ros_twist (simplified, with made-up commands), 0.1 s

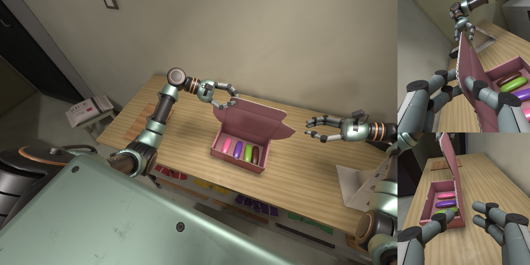R 605 -223 229, 6 89 -45, 100 -7 0, 26, tips 0 -22 146, 12 21 147, -12 21 147. L 579 85 276, 21 -94 -26, -77 0 -64, 0, tips 0 9 143, 12 -13 147, -12 -4 144. Base. Camera 119 29 696, 51 23 -83, 41 -91 0

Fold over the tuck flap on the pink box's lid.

right_twist: {linear: {x: -0.003, y: 0.001, z: 0.002}, angular: {x: 0.00, y: 0.00, z: 0.00}}
right_gripper: {position: 0.025}
right_thumb: {thumb_x: 0.000, thumb_y: 0.000, thumb_z: 0.000}
right_index: {index_x: 0.000, index_y: 0.000, index_z: 0.000}
right_middle: {middle_x: 0.000, middle_y: 0.000, middle_z: 0.000}
left_twist: {linear: {x: -0.029, y: 0.006, z: -0.020}, angular: {x: 0.05, y: -0.71, z: 0.01}}
left_gripper: {position: 0.000}
left_thumb: {thumb_x: 0.000, thumb_y: 0.010, thumb_z: 0.011}
left_index: {index_x: 0.000, index_y: -0.016, index_z: 0.002}
left_middle: {middle_x: 0.000, middle_y: -0.016, middle_z: 0.012}
cmd_vel: {linear: {x: 0.000, y: 0.000}, angular: {z: 0.00}}
